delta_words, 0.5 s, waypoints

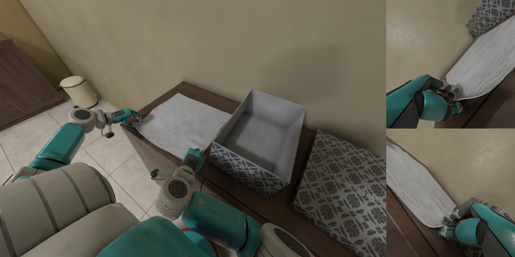R -2 360 194, 10 88 46, 39 -46 80, 14, tips 10 22 84, 14 45 85, 1 45 86, -11 47 84, -22 47 74. L -214 360 345, 40 88 24, -59 45 -67, 17, tips 11 -17 83, 16 -44 85, 2 -44 86, -11 -48 85, -22 -48 74. Head 36 49. Camera 379, 0 75 66, 100 0 0

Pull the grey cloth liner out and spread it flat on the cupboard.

R right 1 open 50t501461493i500525497m501525496r503523496l504522493 L right 0 open 46t499532495i498475497m501474496r502478496l503480494
